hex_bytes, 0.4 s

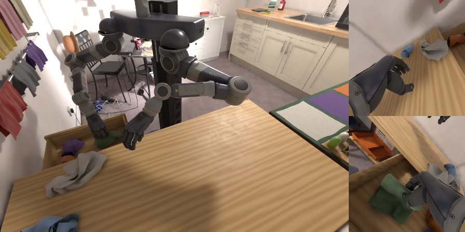R -416 697 620, 4 100 -4, 64 -5 -77, 0, tips 16 40 122, 21 55 125, 4 56 124, -12 52 122, -28 54 109. L -182 526 428, -18 97 -18, 68 26 69, 39, tips 14 -20 124, 21 -74 126, 4 -74 125, -13 -75 122, -28 -77 110. Base. Camera 1449, -2 67 74, 100 3 0

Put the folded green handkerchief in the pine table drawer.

7B78F7923800800800FEE800800800800800800800800800800800800800800800800800800800800800961800800800800800800800800800800800800800800800800800800
